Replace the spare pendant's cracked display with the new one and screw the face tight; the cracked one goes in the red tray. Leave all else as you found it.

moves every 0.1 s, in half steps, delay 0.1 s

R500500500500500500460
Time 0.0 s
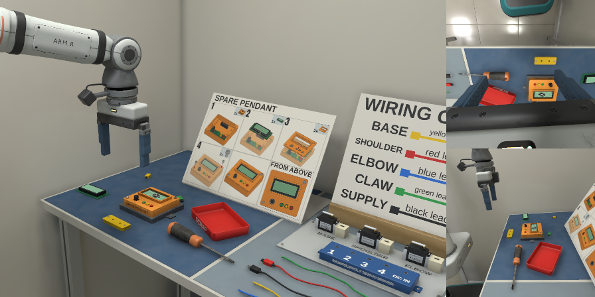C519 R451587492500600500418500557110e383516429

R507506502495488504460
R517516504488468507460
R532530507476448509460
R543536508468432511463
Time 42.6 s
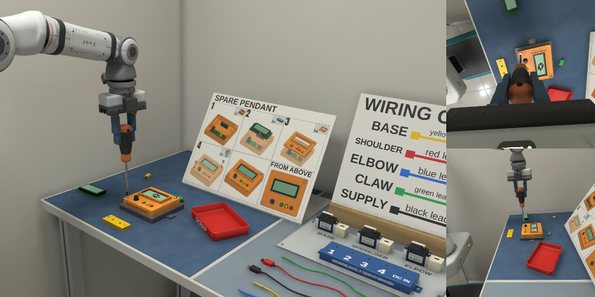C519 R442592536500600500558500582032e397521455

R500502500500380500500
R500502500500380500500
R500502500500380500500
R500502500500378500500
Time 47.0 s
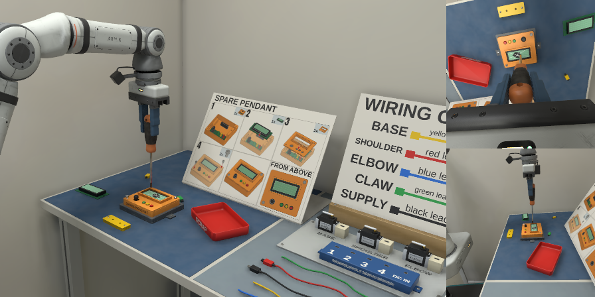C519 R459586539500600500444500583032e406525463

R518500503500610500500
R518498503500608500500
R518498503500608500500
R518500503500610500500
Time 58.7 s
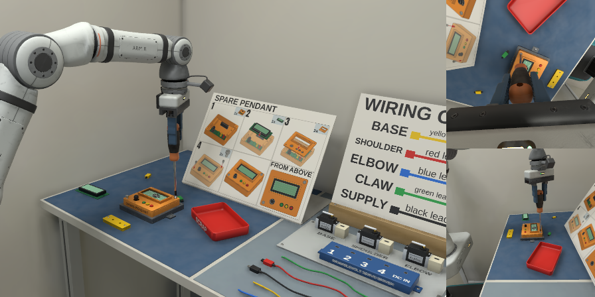C519 R475591537500600500457500410032e414529466

R500498500498618501500
R500500500498620501500
R500500500500620500500
R499500498500618500500
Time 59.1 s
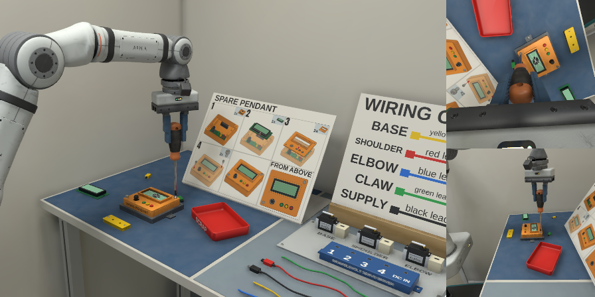C519 R475591537500600500403500477032e415529467

R499498498500618500500
R502498499500618500500
R500498500500618500500
R499500498500620500500
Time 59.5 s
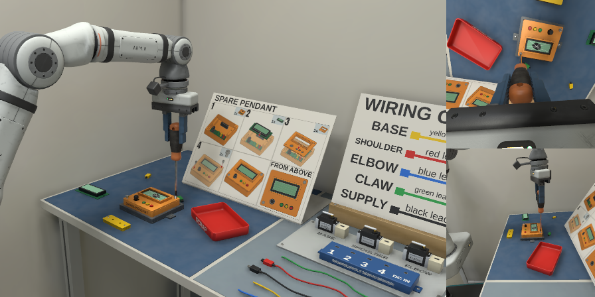C519 R475591537500600500420500560032e415529467

R499500498500620500500
R500498500500618500500
R500498500500618500500
R500500500500618500500
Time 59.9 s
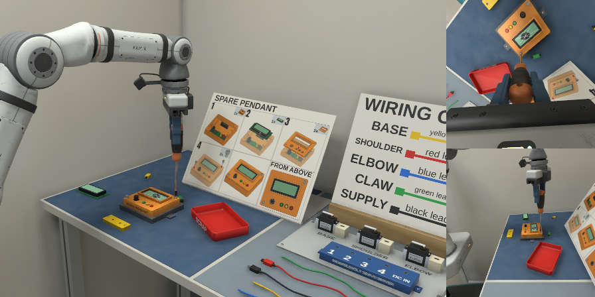C519 R475591537500600500497500600032e415529467

R499500498500618500500
R499498498500620500500
R500500500500612500500
R500506500502570499500
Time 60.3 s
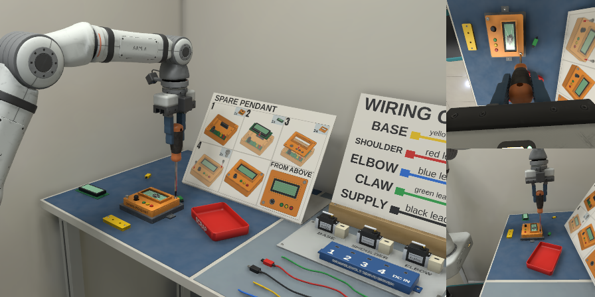C519 R475591537500600500575501566032e415529467

R500512500502516499500
R500508500500454500500
R500502500500406500500
R500502500500386500500
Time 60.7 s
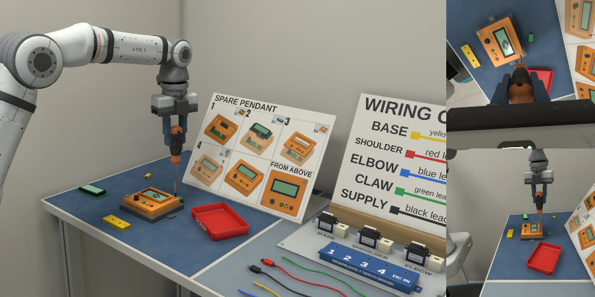C519 R475592537500600500572500569032e415529466

R500502500500382500500
R501502502500380500500
R501502502500380500500
R500502500500380500500
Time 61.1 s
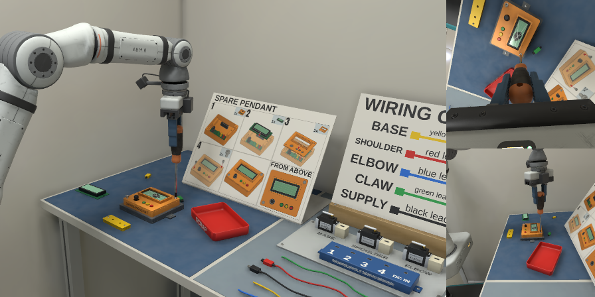C519 R475592537500600500493500600032e415529467

R500502500502380499500
R500502500500380500500
R501502502500380500500
R501502502500382500500
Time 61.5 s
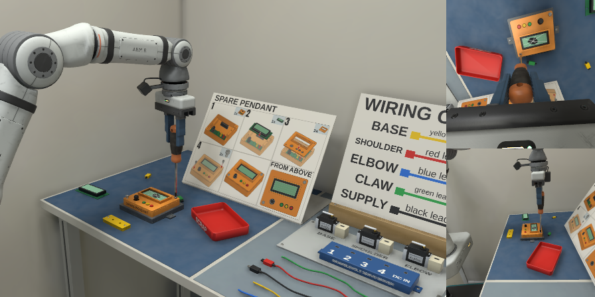C519 R475592537500600500418500557032e415529467

R500502500502382499500
R500502500502382499500
R500502500500382500500
R501502502500380500500
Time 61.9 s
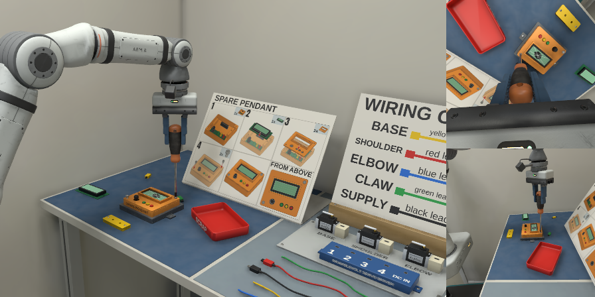C519 R475592537500600500404500473032e415529467

R500502500500380500500
R500502500502382499500
R500502500502382499500
R500502500500380500500
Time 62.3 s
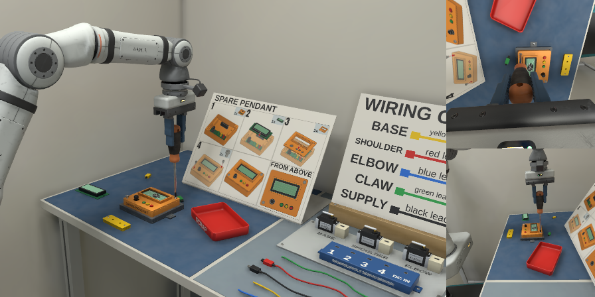C519 R475592537500600500461500408032e415529466

R500502500500380500500
R500502500500382500500
R500500500500390500500
R500496500500430500500
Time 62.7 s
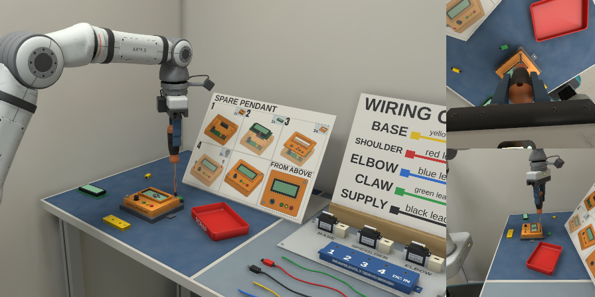C519 R475592537500600500546500411032e415529467

R500490500500482500500
R500488500500546500500
R499494498500594500500
R500498500500614500500
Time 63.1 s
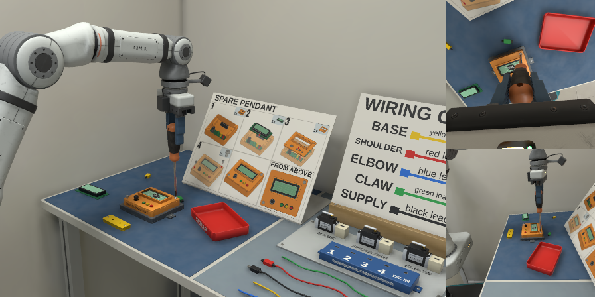C519 R475591537500600500542500409032e415529467

R500498500500618500500
R500500500500620500500
R500500500500620500500
R499498498500618500500
